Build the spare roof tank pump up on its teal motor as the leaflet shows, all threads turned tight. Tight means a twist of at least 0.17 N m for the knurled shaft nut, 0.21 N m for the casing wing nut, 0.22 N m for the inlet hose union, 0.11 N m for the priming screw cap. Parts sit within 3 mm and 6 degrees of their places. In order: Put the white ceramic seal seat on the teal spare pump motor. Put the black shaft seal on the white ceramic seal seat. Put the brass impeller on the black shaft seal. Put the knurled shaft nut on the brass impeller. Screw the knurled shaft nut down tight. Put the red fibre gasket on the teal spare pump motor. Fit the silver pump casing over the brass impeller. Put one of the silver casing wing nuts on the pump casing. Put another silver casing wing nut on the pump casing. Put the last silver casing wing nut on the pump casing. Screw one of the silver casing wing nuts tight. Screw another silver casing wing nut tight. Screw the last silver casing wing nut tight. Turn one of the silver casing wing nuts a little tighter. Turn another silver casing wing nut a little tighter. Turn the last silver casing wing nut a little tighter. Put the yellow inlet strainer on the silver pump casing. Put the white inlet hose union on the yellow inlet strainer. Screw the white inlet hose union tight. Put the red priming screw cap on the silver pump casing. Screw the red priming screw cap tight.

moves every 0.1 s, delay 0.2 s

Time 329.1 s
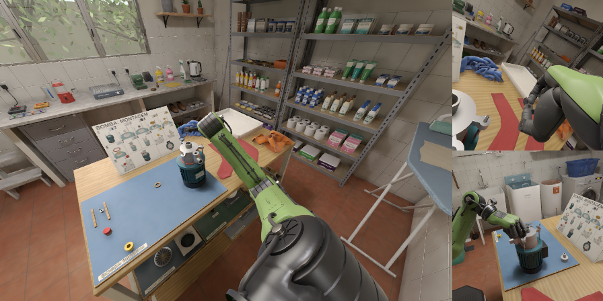C539 R483599399496595530511470595003t518533607i518557608m507545563r490543555e532608330 E453538

R479508489484504503500
R480507489488501503500
R482505490493499502500
R490502494
R497500498
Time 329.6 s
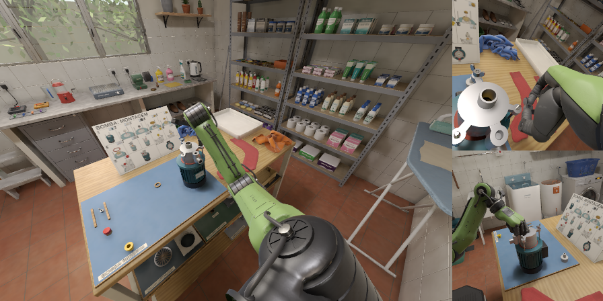C539 R472603392492600504517498599003t518533607i518557608m507545563r490543555e513606331 E453538

R499500500500500500500
R499500500
R500500501
R501500507500501500500
R502501513
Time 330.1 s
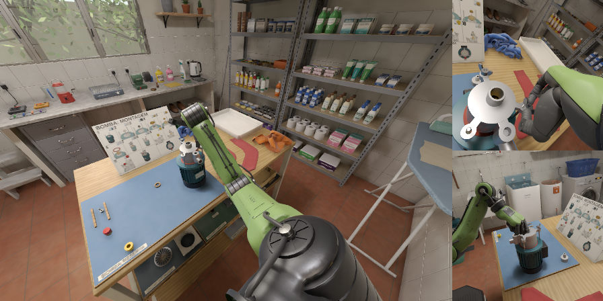C539 R470603391491600502516499599003t518533607i518557608m507545563r490543555e511606331 E453538

R501503511500501500500
R500504504
R500504500
R500504499
R500505500
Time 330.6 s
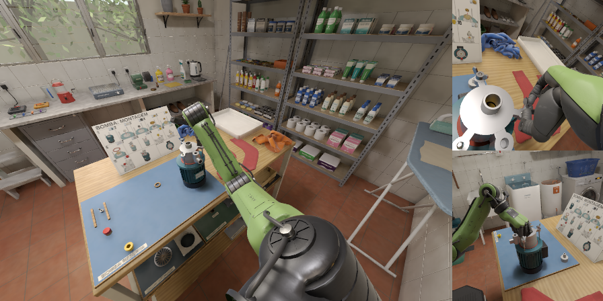C539 R470605395491600502518500598003t518533607i518557608m507545563r490543555e511605331 E453538

R500505500
R500504500
R500503499
R500503499
R500503500
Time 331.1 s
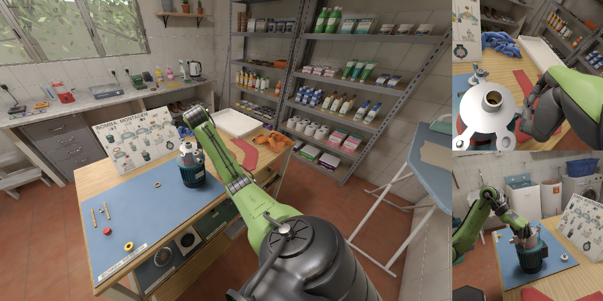C539 R470607395491600502518499598003t518533607i518557608m507545563r490543555e512606331 E453538

R500503500
R500503500
hold
hold
hold
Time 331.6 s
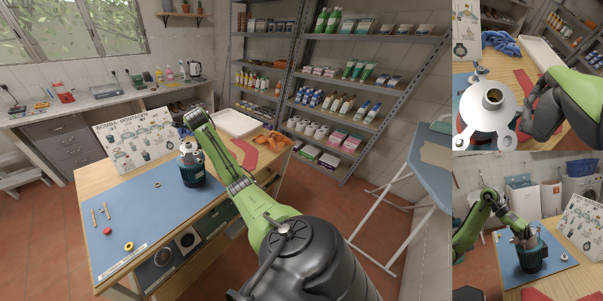C539 R470609395492600502518499598003t518533607i518557608m507545563r490543555e512607330 E453538

Rt500504498i501495497
Rt500501499i500498499
R500497499t500499500i500501500
R500492499t500497500i500502500
R500485500t500496501i500503499
R500480500t500495500i499504499
R500486500i499507500m500499505r500498504
Rm500499506r500497506
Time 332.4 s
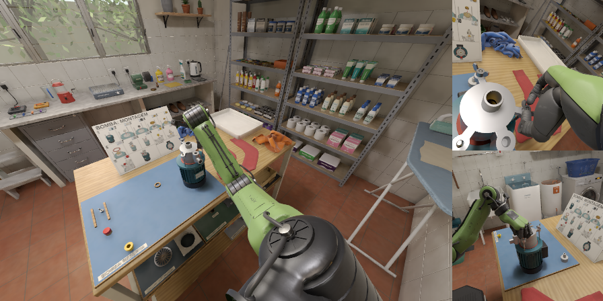C539 R470606395491600502518499598007t518530607i518559608m507545563r490543555e511606331 E453538

R500500500m500500506r500498508
Rm500500506
Rm500500505r500500504
Rm500500504
R500497500t499497499i500503500r500500502
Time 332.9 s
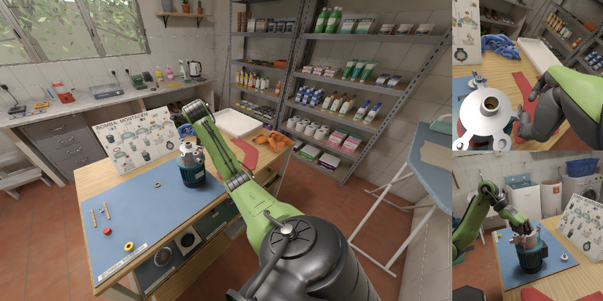C539 R470602395491600502518500598013t518527607i517566608m507544570r490540563e510604332 E453538

R500491500500499500500
R500490500t499498500
hold
hold
hold
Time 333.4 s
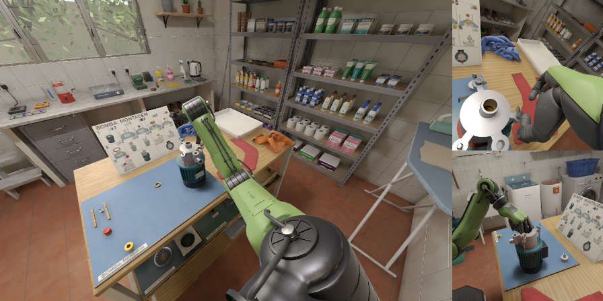C539 R470599395491600502517499599017t517524606i517569608m507544574r490541566e510602333 E453538

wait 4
B500500503
B500500513
B500500527
B500500542
R498500499 B500500554
